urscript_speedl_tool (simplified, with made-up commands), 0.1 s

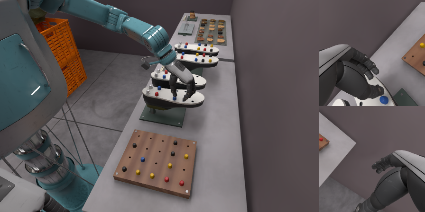R -200 346 96, 0 100 0, 94 0 -34, 96, tips 15 -12 123, 21 106 124, 4 106 125. L 75 438 530, 0 100 0, -92 0 39, 25, tips 14 -25 126, 24 -65 125, 6 -66 125. Base. Camera 586, -1 68 73, 100 1 0

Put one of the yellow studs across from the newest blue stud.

right: speedl(in_tool([0.000, 0.000, 0.000, 0.00, 0.00, 0.00]), a=5)
right: rq_move(0)
right: set_thumb([0.000, 0.000, 0.000])
right: set_index([0.000, 0.000, 0.000])
right: set_middle([0.000, 0.000, 0.000])
left: speedl(in_tool([0.170, -0.091, 0.072, 0.04, 0.04, 0.31]), a=5)
left: rq_move(194)
left: set_thumb([0.000, 0.000, 0.000])
left: set_index([0.000, 0.000, 0.000])
left: set_middle([0.000, 0.000, 0.000])
set_base([0.000, 0.000, 0.00])
